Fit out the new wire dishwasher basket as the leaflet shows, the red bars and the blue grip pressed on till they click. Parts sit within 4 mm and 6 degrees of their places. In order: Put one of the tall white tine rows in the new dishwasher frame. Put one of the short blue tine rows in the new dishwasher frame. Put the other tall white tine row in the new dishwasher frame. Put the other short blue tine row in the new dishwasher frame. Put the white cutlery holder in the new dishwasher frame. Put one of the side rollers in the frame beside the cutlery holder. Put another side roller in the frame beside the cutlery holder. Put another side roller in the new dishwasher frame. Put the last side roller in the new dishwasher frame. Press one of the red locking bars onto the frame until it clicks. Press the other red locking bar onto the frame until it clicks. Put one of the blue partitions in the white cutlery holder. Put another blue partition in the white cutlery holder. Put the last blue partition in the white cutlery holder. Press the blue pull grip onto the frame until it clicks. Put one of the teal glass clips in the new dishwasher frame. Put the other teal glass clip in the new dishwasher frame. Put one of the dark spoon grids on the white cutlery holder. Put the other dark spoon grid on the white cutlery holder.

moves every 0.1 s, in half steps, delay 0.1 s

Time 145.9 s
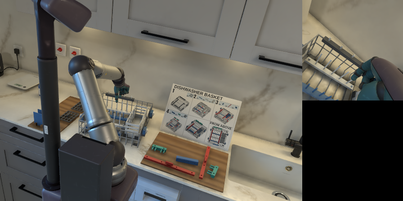C528 R480686588500600502523498597030t515516624i515578625m507544574r490540566l479539560e449596484

R643500407497504500500e589446471
R643500407e589454471
R643498407500504500500
R645498408500504500500
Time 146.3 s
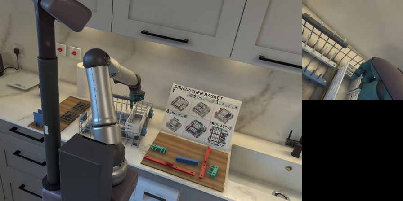C528 R503686573500600501525499597031t515515624i515578625m507544574r490540566l479539560e464588479

R645498408500504500500
R643498407498504499500
R643498407498504499500e570486482
R642498408500504500500e564492487
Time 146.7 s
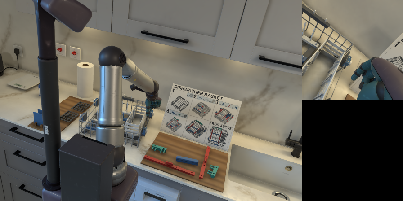C528 R529686557500600501527499596031t515515624i515578625m507544574r490540566l479539560e478583474

R643500407500504500500e562498496
R644498410500504500500
R645498408500504500500
R645498408500504500500
